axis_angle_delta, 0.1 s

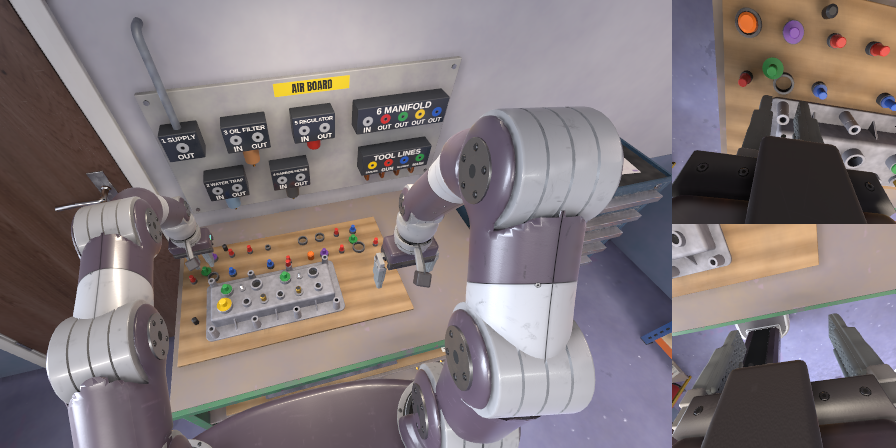R 339 -237 251, 0 0 -100, 0 -100 0, 94. L 583 229 103, 7 -1 -100, 1 -100 1, 27. Base. Camera 19 -17 851, 63 -15 -76, -23 -97 0

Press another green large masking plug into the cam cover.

right position: 0.0 0.0 0.0
left position: 2.5 1.7 -2.8; rotation: 0.14 -0.99 -0.05 2.9
base: 0.0 0.0 0.0
